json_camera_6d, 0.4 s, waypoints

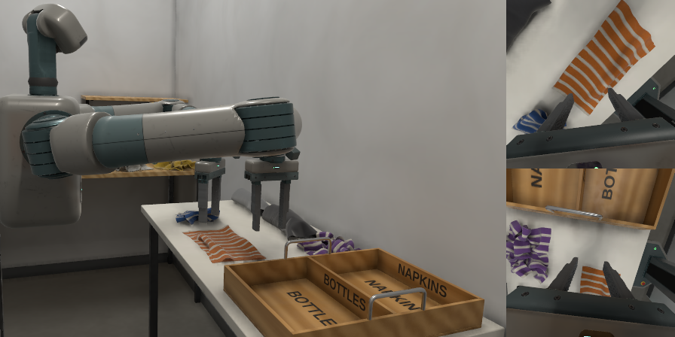R 41 143 1232, -4 99 16, -92 3 -40, 62. L -132 139 1459, -4 99 16, -30 14 -94, 84. Base. Camera 445, 4 -99 -16
{"right": {"position": [0.041, 0.143, 1.232], "rotation": [0.399, 0.167, -0.902, -0.916, 0.029, -0.400], "gripper": 0.062}, "left": {"position": [-0.132, 0.139, 1.459], "rotation": [0.953, 0.089, -0.291, -0.301, 0.138, -0.943], "gripper": 0.084}, "base": [0.000, 0.000, 0.000]}

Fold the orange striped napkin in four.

{"right": {"position": [0.092, 0.132, 1.211], "rotation": [0.400, 0.162, -0.902, -0.916, 0.031, -0.400], "gripper": 0.053}, "left": {"position": [-0.108, 0.150, 1.424], "rotation": [0.995, 0.023, 0.098, 0.093, 0.157, -0.983], "gripper": 0.094}, "base": [0.000, 0.000, 0.000]}
